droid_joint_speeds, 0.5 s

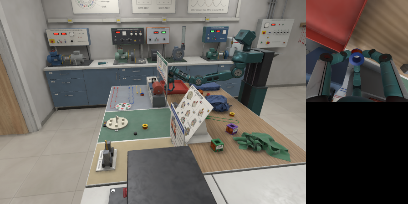R joints 20 66 50 -37 -95 -116, 641 -275 76, 10 -3 -99, 5 100 -2, 34, tips 0 -26 152, 21 12 152, -22 13 152. Torso joints 542. Base. Camera 1030 1432 752, -12 -90 -42, -99 13 -1

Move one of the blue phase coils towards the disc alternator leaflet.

[0.06, 0.13, -0.21, -0.08, -0.21, 0.64, 0.87, 0.000, 0.000, 0.000, 0.000, 0.000, 0.000, 0.000, 0.000, 0.000, 0.000, 0.000, 0.000, 0.000]
